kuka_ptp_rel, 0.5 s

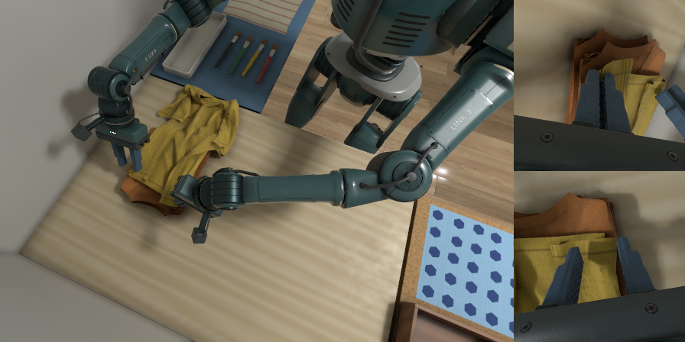R joints 56 36 -49 66 -117 68 -3, 648 -268 74, 41 23 -88, 38 -92 -6, 36. L joints 68 2 -79 50 -104 45 -115, 625 -102 65, 34 -55 -77, 26 -73 63, 3. Torso joints 399. Base. Camera 631 146 684, -29 -25 -93, -68 74 1

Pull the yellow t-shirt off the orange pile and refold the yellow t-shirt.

R: PTP_REL {A1 -0.74, A2 -0.47, A3 -0.24, A4 -1.11, A5 -0.17, A6 -1.35, A7 -0.64}
L: GRIP(0.0)
